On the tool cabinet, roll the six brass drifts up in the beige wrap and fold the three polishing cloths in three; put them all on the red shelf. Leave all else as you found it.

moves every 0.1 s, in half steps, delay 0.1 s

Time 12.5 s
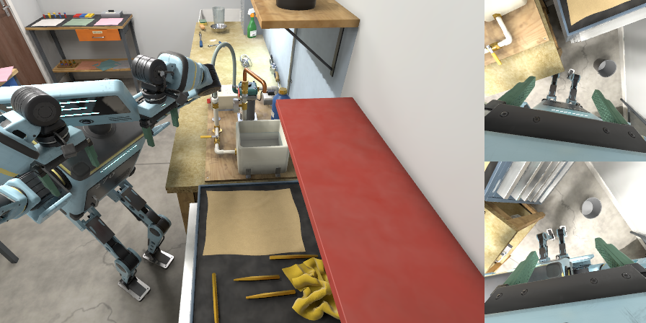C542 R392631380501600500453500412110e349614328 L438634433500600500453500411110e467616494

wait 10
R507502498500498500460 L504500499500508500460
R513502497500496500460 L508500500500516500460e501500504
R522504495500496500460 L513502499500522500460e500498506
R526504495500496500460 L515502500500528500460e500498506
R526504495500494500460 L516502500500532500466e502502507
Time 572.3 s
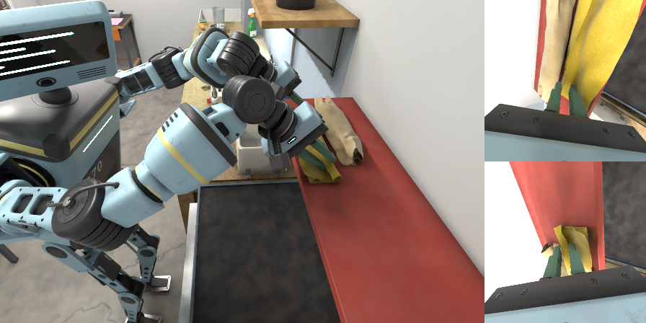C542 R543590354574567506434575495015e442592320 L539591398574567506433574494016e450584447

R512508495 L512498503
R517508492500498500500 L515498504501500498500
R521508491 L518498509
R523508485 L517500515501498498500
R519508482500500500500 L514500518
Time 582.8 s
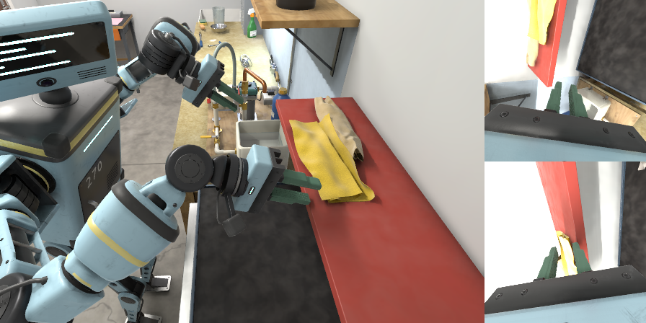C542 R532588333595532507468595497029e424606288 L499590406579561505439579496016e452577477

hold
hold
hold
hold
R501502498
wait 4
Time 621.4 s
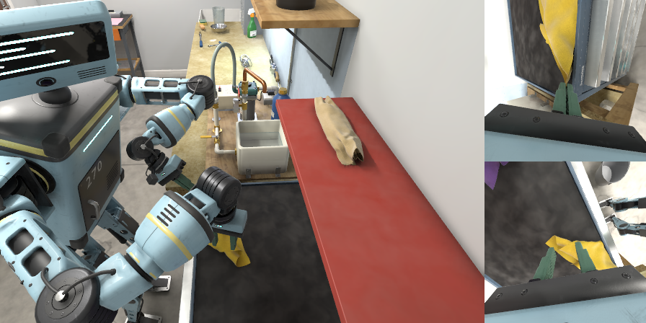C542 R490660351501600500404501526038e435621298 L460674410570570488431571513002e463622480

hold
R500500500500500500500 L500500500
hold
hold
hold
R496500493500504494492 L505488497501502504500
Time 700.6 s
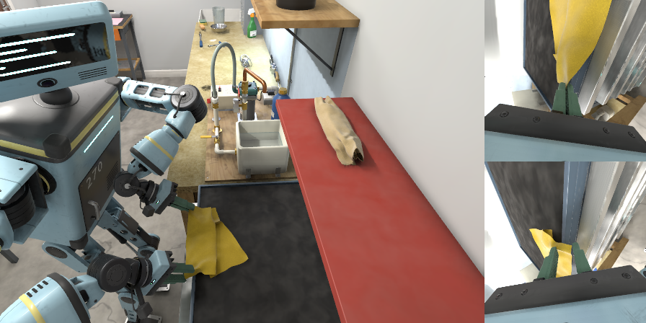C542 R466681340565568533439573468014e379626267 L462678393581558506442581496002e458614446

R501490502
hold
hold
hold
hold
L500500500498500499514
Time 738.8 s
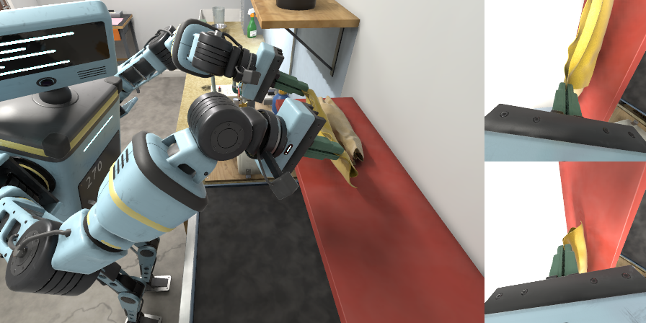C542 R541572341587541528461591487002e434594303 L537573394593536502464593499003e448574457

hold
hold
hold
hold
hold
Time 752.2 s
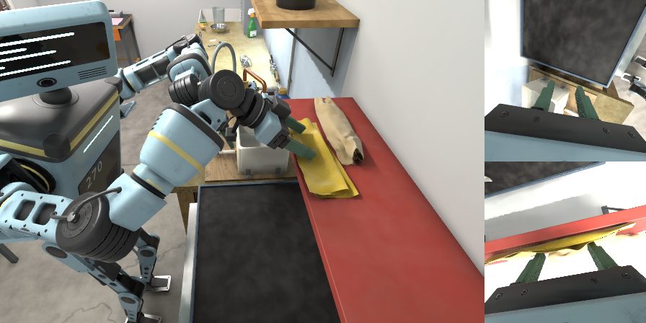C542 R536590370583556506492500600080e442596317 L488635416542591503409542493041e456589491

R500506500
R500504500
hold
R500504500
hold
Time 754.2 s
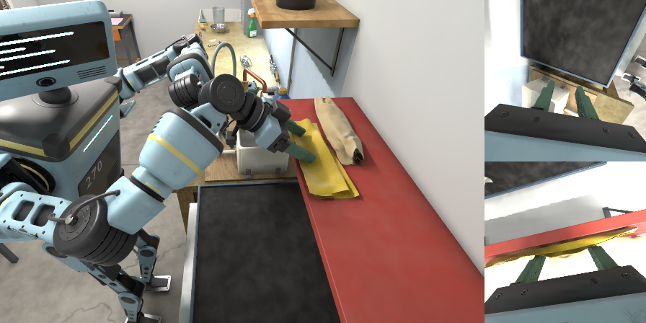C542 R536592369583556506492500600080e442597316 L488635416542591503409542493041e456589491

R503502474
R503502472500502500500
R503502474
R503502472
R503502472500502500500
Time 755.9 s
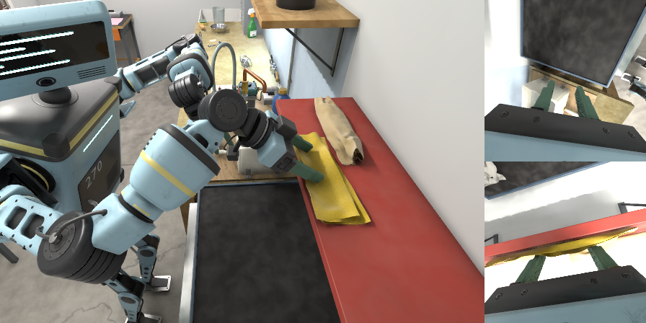C542 R537592354583556504495500600080e439599308 L488635416542591503409542493041e456589491

R505502466
R505502466
R505502466
R505502464
R503502464
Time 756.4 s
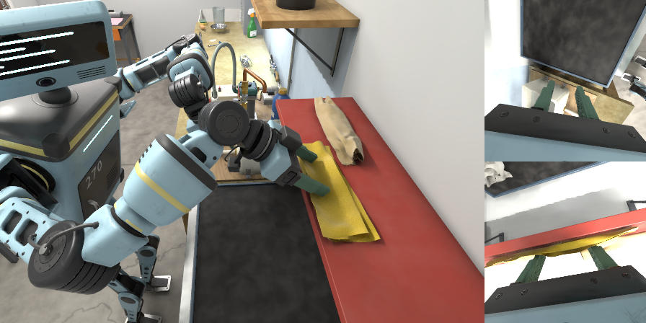C542 R538592345583556504495500600080e437600305 L488635416542591503409542493041e456589491

R503502466
R505502466
R505502466502502501500
R505502466
R505502464
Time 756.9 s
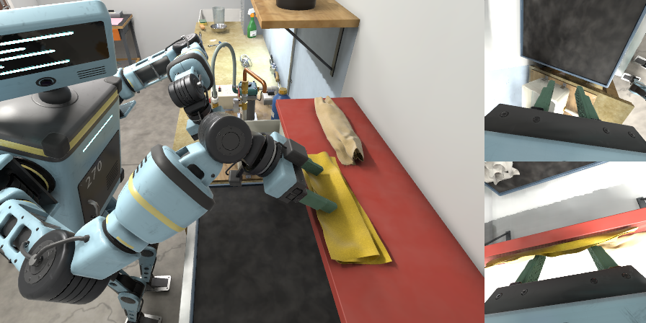C542 R539592336583556504496499600080e435601302 L488635416542591503409542493041e456589491

R505504464
R507502467
R513502468
R519502474
R527502484500502500500
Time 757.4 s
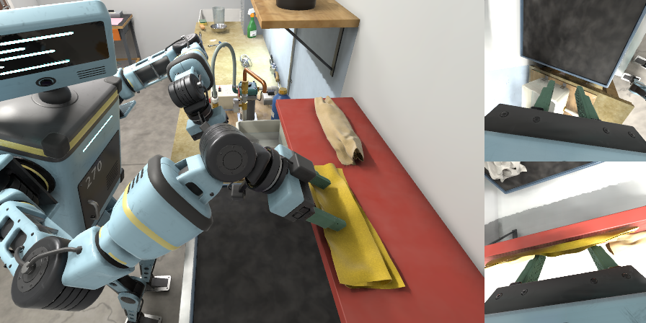C542 R541592327583556504496499600080e434601301 L488635416542591503409542493041e456589491

R533502492
R536502497
R537502501
R536502503
R536502503
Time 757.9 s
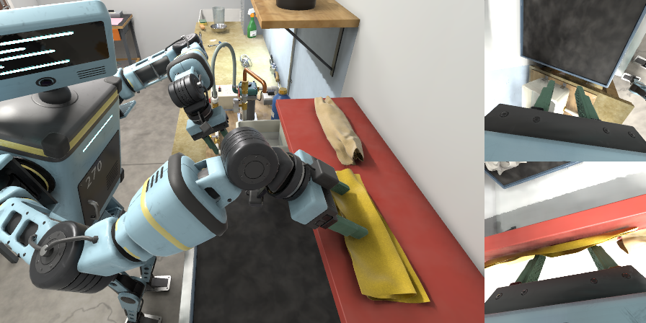C542 R550591326583556503497500600080e439599309 L488635416542591503409542493041e456589491

R536502503501502498500
R536502503
R536502503
R534502505
R530502504
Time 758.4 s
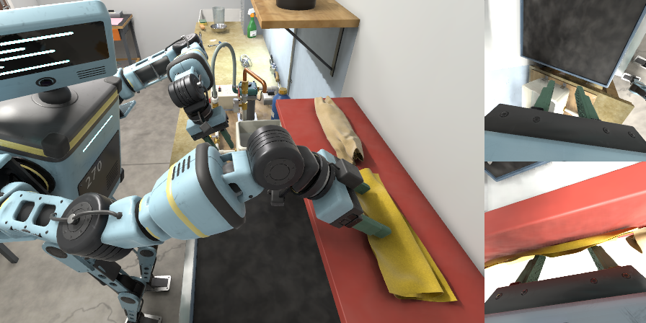C542 R559591326583555502497500600080e444595323 L488635416542591503409542493041e456589491

R524500502
R514502504
hold
hold
hold
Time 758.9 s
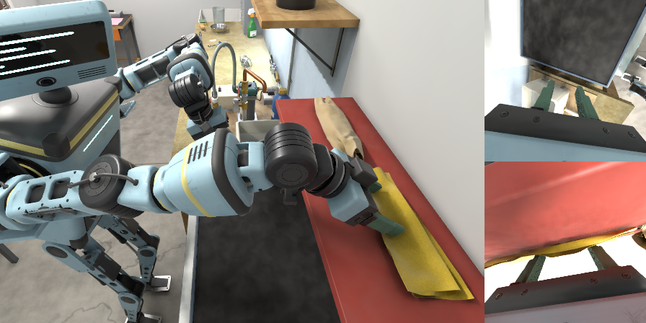C542 R563591326584555502497500600080e446591335 L488635416542591503409542493041e456589491

hold
hold
R496480501501502498500
R492460500501502496500
R484460500499500496500
R473480501496498499500
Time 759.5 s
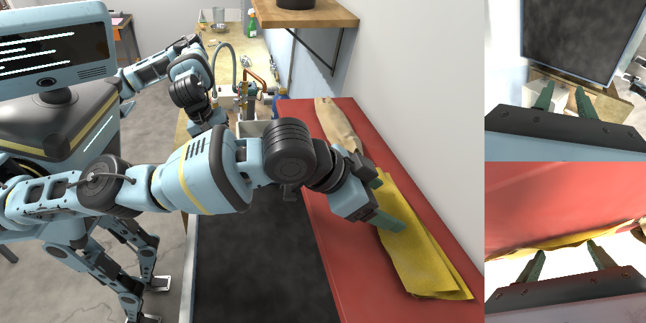C542 R561586326585553502498500600080e445590331 L488635416542591503409542493041e456589491

R469496494
R468496496498498501500
R467494500497496503500
R451494499495496503500
R429494496493496502500
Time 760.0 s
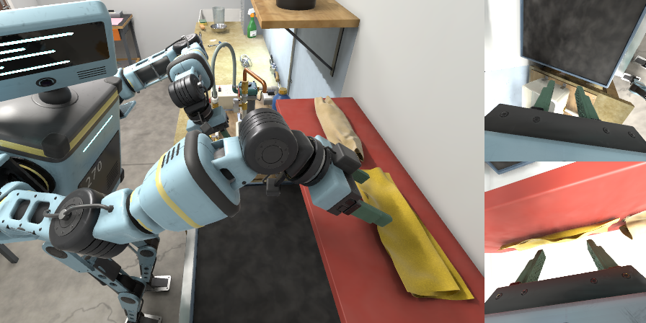C542 R553583326584554501496503600080e439594313 L488635416542591503409542493041e456589491

R414496490491494504500
R406494489491492504500
R405496491491492504500
R407502492490492506500
R423514492487488509500
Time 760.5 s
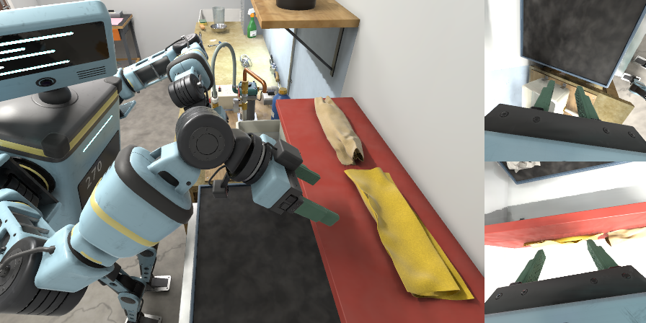C542 R528583324583556501491512599080e426598292 L488635416542591503409542493041e456589491

R449530491486484515500
R468544489484480521500
R476550489484478521500
R476552488484480521500
R475554485483480518500
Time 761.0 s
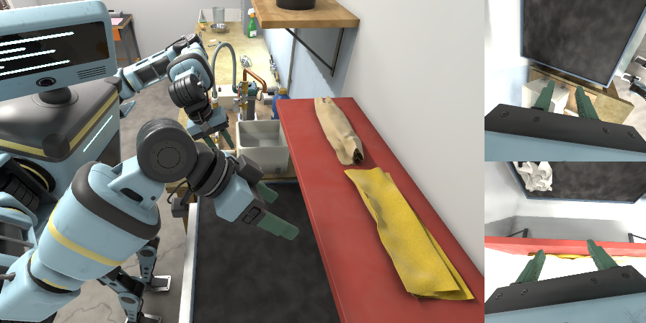C542 R517593321573568505472523593080e421601287 L488635416542591503409542493041e456589491

R474554487483480518500
R474554487484480521500
R474550487484480521500
R475552485483480518500
R477552486483480518500
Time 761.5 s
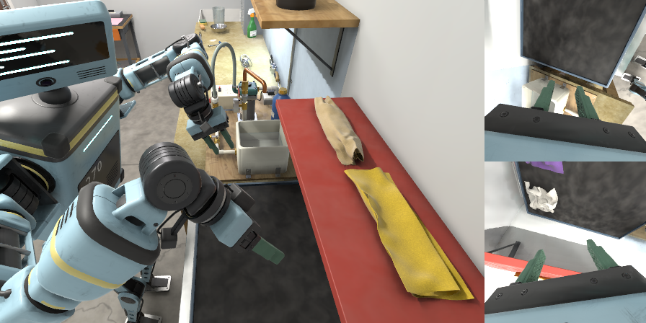C542 R510607317559581505451531582080e418604284 L488635416542591503409542493041e456589491

R479554486485480519500
R483558485487478519500
R488562484489476520500
R492564483491476518500
R494566482491476518500
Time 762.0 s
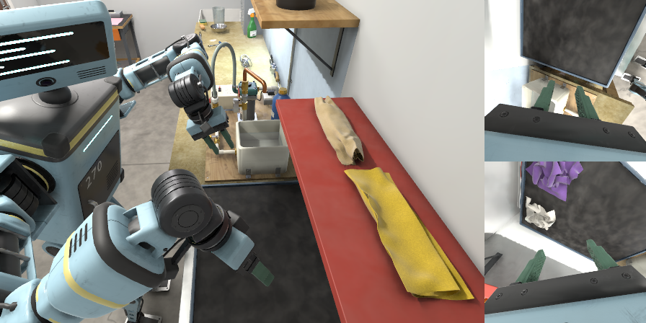C542 R505623313543590505430530565080e418609283 L488635416542591503409542493041e456589491

R494564482491476518500
R494564484491476518500
R494564484491476518500
R494564482491476518500
R494558484492476516500
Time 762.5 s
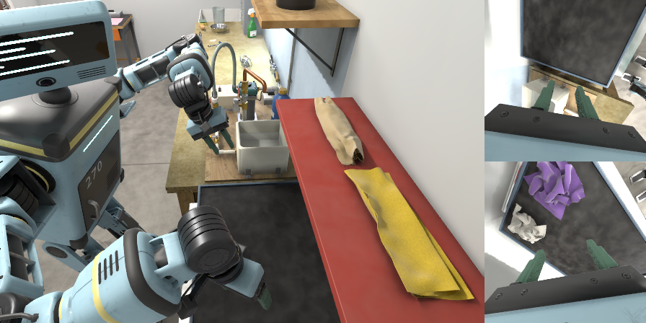C542 R504641308526597504413521544080e420614284 L488635416542591503409542493041e456589491

R495552486492480514500
R497542489493484511500
R496530491496488509500
R498518493497494505500
hold
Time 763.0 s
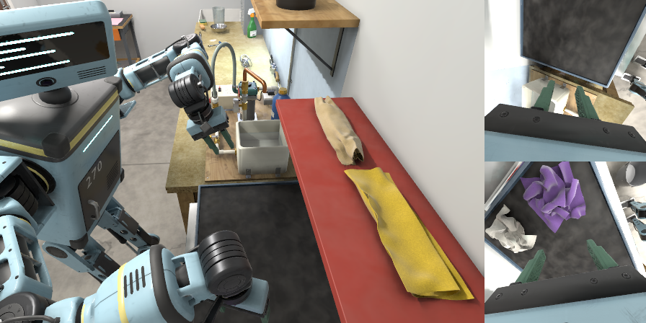C542 R503652305514599502405513529080e422616285 L488635416542591503409542493041e456589491

hold
hold
R502504499500508500460
R505508497501516502460
R505514495501526502460
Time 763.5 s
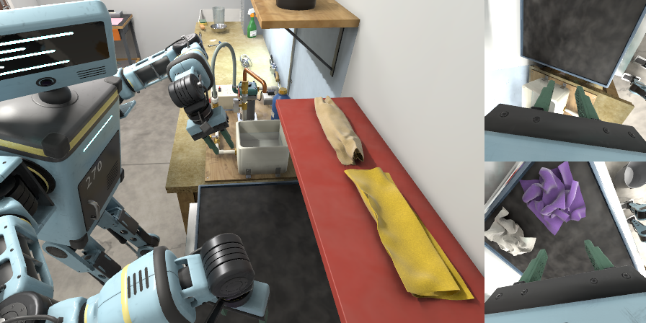C542 R503654305513599501407512534058e422617286 L488635416542591503409542493041e456589491

R508516494501532502468
R508516494501534502500
R508516494501536502500
R508518492501536502500
R508518494501536502500
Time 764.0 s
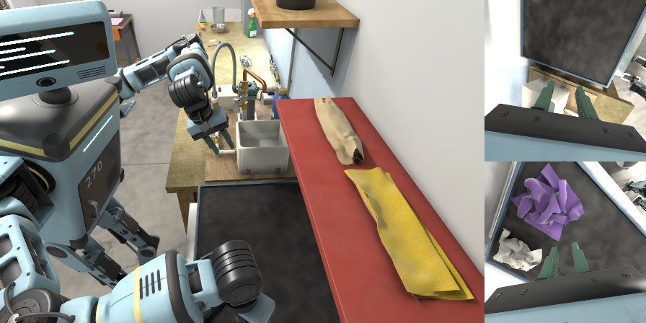C542 R505658303511599499422509562026e425618288 L488635416542591503409542493041e456589491

R508518494503536505500
R506518491503536505500
R508518494501536502500
R508518494501536502500
R508518494501536502500
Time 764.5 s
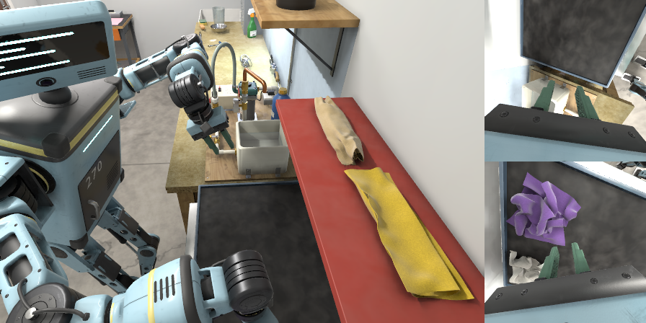C542 R507663301507600498448505585026e428620291 L488635416542591503409542493041e456589491

R508518494501536502500
R508518494501536502500
R508518492501536502500
R508518494501536504500
R508518494501536504500
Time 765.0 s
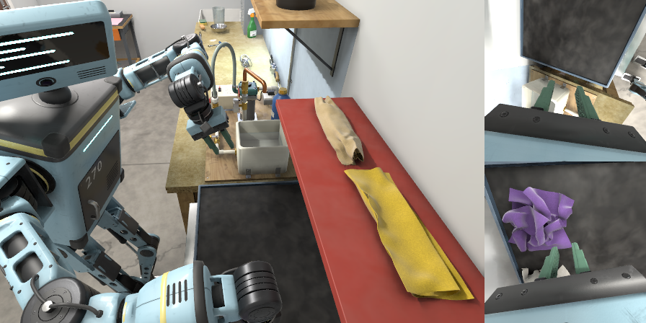C542 R510668299503600498480502598026e431622294 L488635416542591503409542493041e456589491

R508518494501536502500
R507518496501536502500
R506524493501536502500
R508530494501536502500
R508534494500532500500
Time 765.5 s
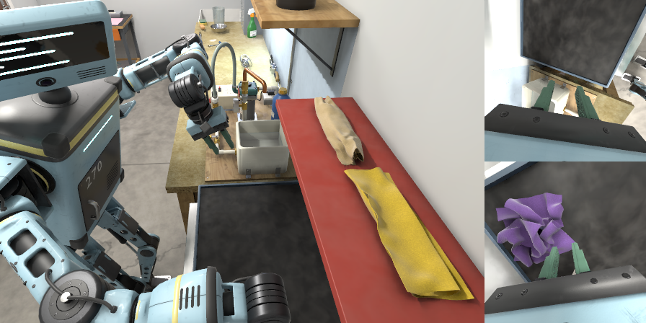C542 R512674297500600500514500599026e435624298 L488635416542591503409542493041e456589491

R507534496498526499500
R503528497500520500500
R503520497500514500500
R503510497
R500504500500502500500
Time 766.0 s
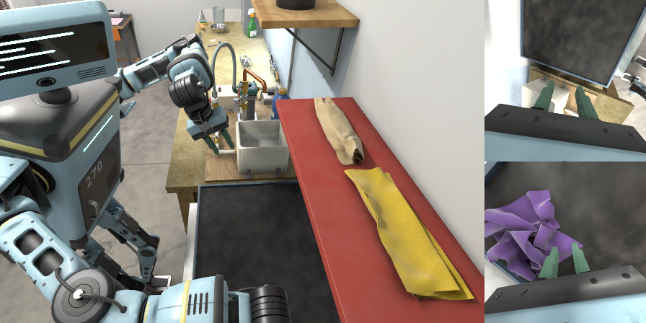C542 R513681296500600500530500595026e436627300 L488635416542591503409542493041e456589491

hold
hold
R502502499
R503504495
R506506493
R506508493501500498500
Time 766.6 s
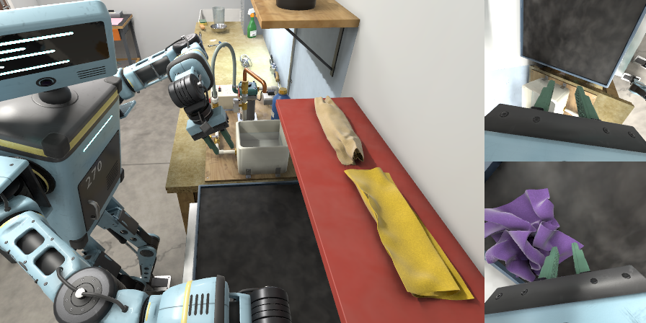C542 R513681296500600500531500595026e436627301 L488635416542591503409542493041e456589491

R505506495
R503504497
R502502499
hold
hold
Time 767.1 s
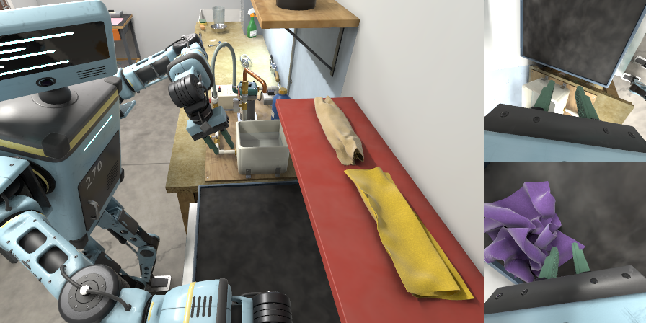C542 R514683295500600500531500595026e437627302 L488635416542591503409542493041e456589491

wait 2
R498502499
R500504500
R500506500
R500506500
R500506500
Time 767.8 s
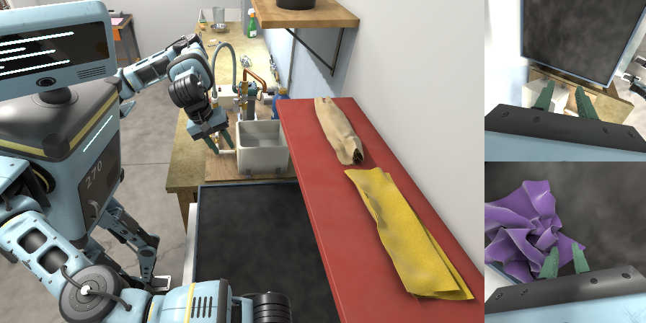C542 R514684295501600500531500595026e437628302 L488635416542591503409542493041e456589491

hold
R500506500
R500508500
R500500500
hold
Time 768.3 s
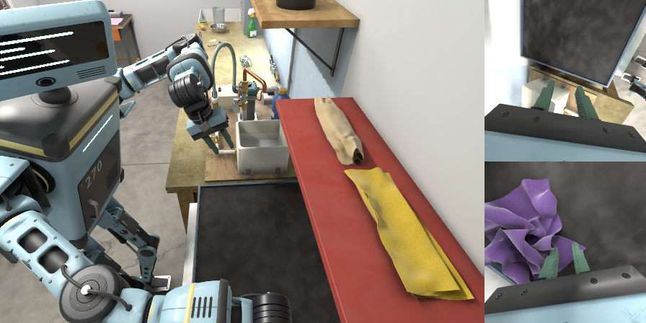C542 R514684295500600500531500595026e437628302 L488635416542591503409542493041e456589491

hold
hold
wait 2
R500502500500500500494
hold
R500504500
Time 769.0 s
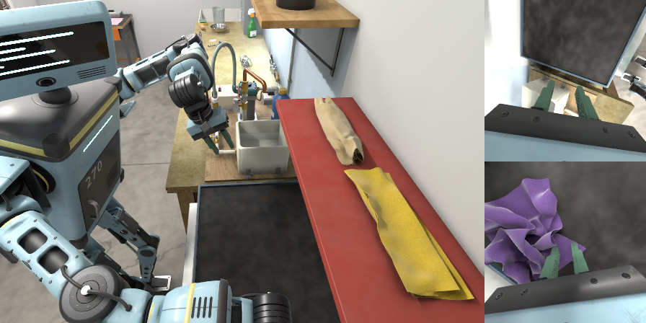C542 R514684295500600500531500595020e437628302 L488635416542591503409542493041e456589491

R500506500
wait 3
R500506500
hold
hold
R500506500500500500494
hold
hold
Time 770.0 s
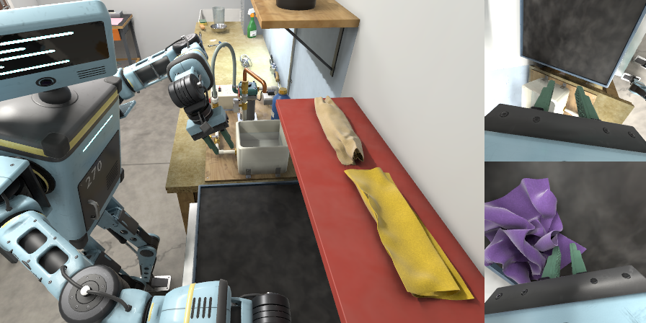C542 R514684295501600500531499595014e437628302 L488635416542591503409542493041e456589491

hold
R501508498
hold
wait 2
R501506498499500502495
hold
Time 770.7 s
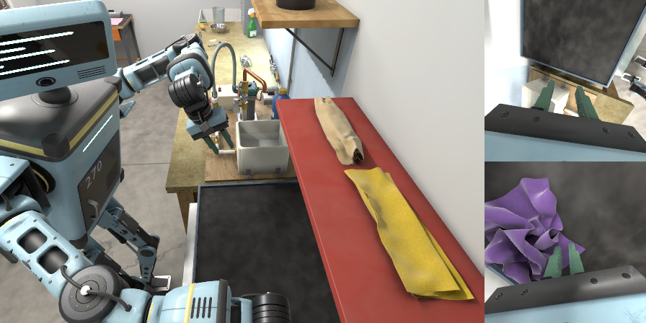C542 R514684295501600500531499595008e437628302 L488635416542591503409542493041e456589491

hold
R498508499
hold
hold
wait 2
R500506500500500500495
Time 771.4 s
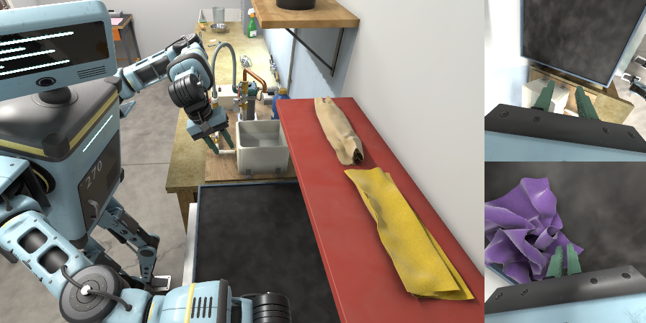C542 R514684295501600500531500595008e437628302 L488635416542591503409542493041e456589491

hold
R499508498
hold
hold
hold
hold
hold
hold
hold
R499506498
hold
R499508498
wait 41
R501496498499500502500
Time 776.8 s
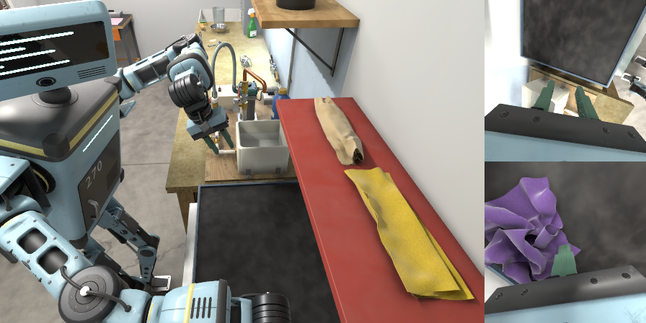C542 R514684295501600500531499595000e437628302 L488635416542591503409542493041e456589491

R501492496499500504500
hold
hold
hold
hold
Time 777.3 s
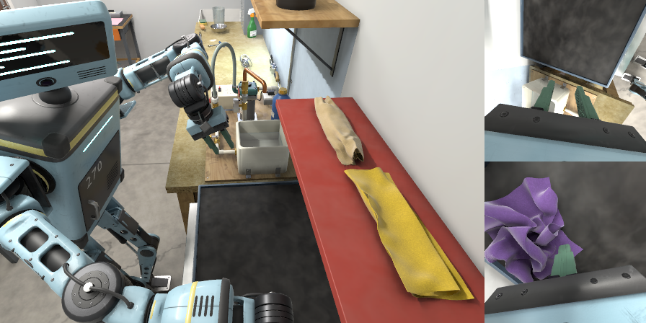C542 R515683294500600500531500595000e438627303 L488635416542591503409542493041e456589491

hold
hold
hold
R500502500
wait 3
R500496500499494498538
R502490499500488494500
R505492495500482492500
R509496490500476494500
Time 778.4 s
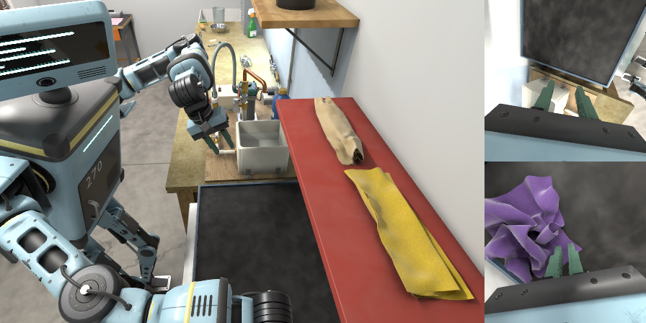C542 R515682294503600500525500597026e436627301 L488635416542591503409542493041e456589491

R513502489500472494500
R515502490500472494500
R513502491500474494500
R510502492499478496500
R508502492499484496500
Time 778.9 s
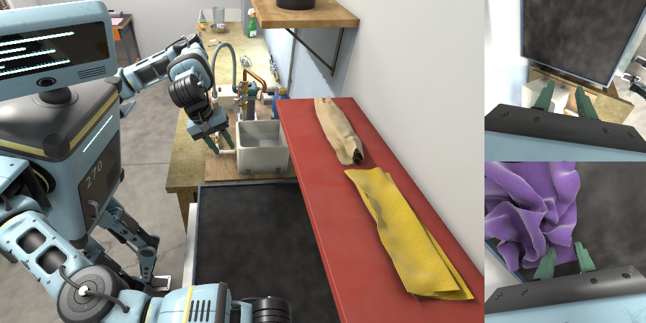C542 R518682292508600500500500600038e437627302 L488635416542591503409542493041e456589491

R507502496499490498500
R503502497501494498500
hold
R498500499500500500500
hold
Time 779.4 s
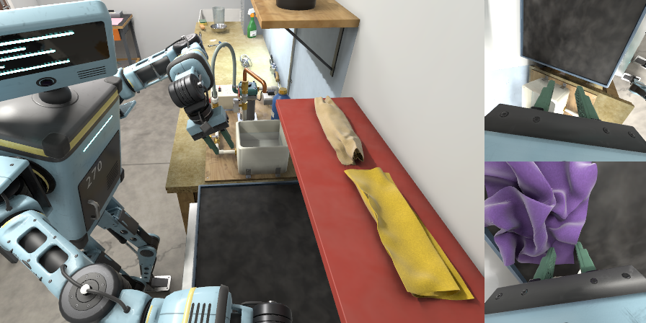C542 R519682291510599501493500600038e437627302 L488635416542591503409542493041e456589491

R500500500
hold
R500494500
R501486498499500498500
R501478498499500496500
R503476497502500494500
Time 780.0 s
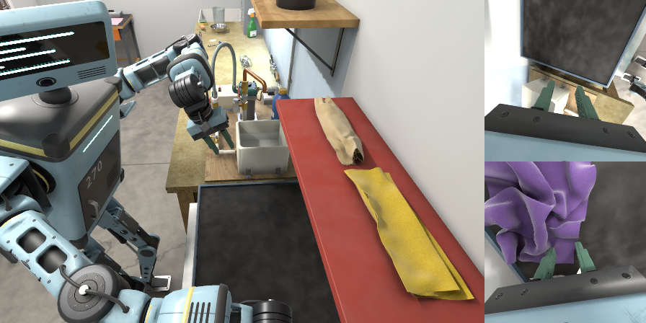C542 R519680290511599500493501600038e436626301 L488635416542591503409542493041e456589491

R515482491501500488500
R524492488500500484500
R526500488502500484500
R523502490502500486500
R519504493501500490500
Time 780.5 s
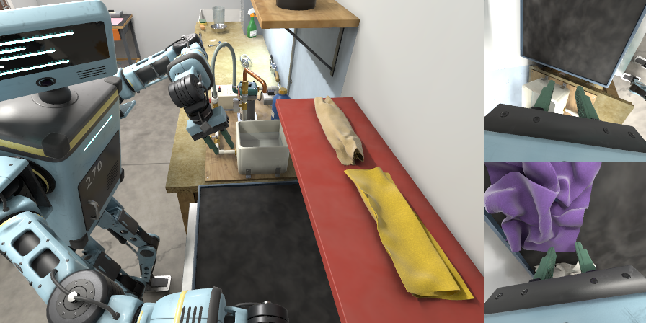C542 R524677288523597501493500600038e435626299 L488635416542591503409542493041e456589491

R512502493500500494500
hold
hold
hold
hold
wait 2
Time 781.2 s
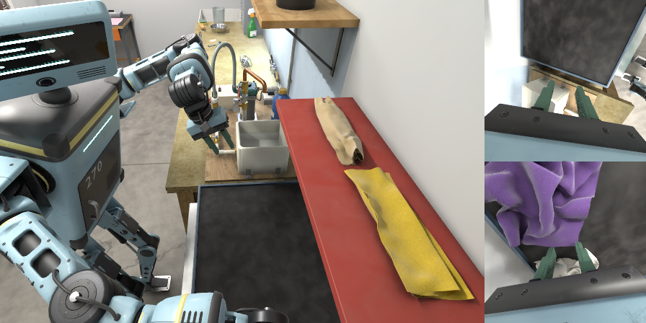C542 R526677287527596501493501600038e435626299 L488635416542591503409542493041e456589491

hold
R500504500
R501508498501500498500
R501512498
R501512496
R502514499
R502514499502500501500
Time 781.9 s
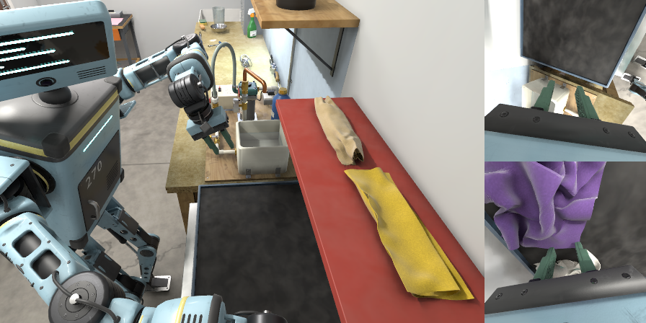C542 R526680286528596501493501600038e435628300 L488635416542591503409542493041e456589491

R501512498
R501506498
hold
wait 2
R500502500
R500504500
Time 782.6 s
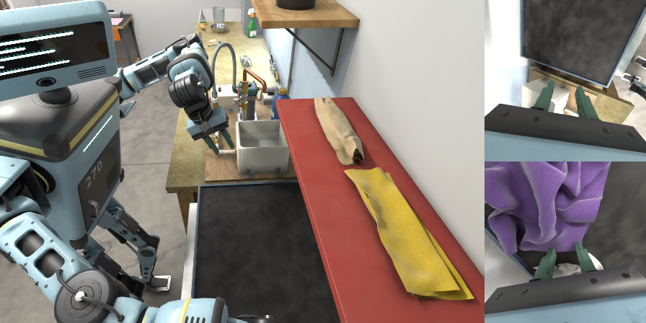C542 R527682286527596502493500600038e436628301 L488635416542591503409542493041e456589491

R500506500
R500506500
hold
R500504500
R500506500
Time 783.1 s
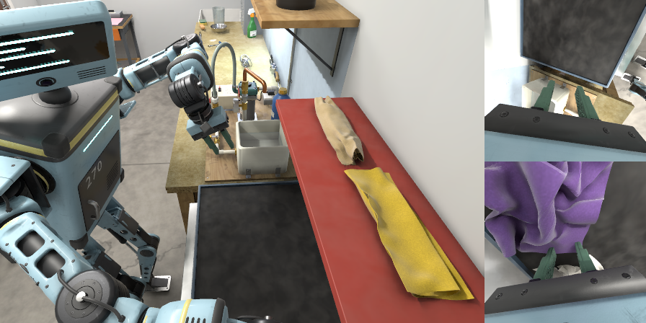C542 R527683286527596502493500600038e436629301 L488635416542591503409542493041e456589491

R500506500
R500500500
hold
hold
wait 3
R500500500501500498492
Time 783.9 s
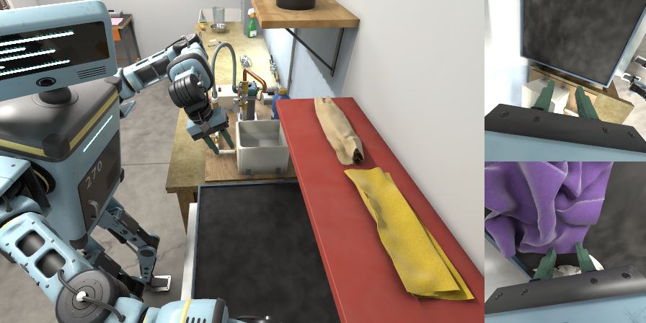C542 R527683286527596502493500600038e436629301 L488635416542591503409542493041e456589491

R500502500
R500506500
R500508500
R500510500
hold
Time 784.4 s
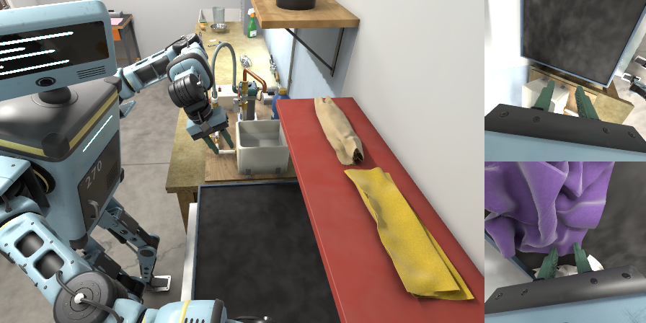C542 R527683286529596502493500600030e435629300 L488635416542591503409542493041e456589491

hold
R500508500499500502504
hold
hold
R500508500500500500497
hold
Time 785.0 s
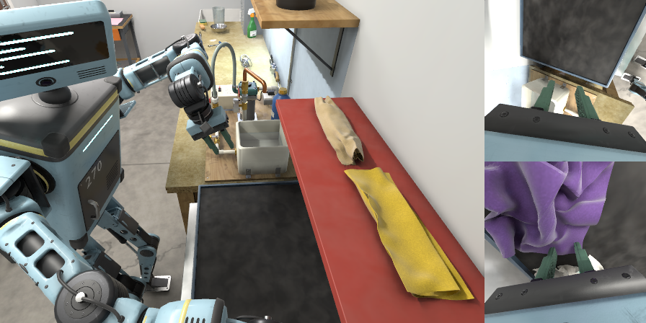C542 R527683286528596502493500600034e435629300 L488635416542591503409542493041e456589491

hold
hold
R500508500499500502492
hold
hold
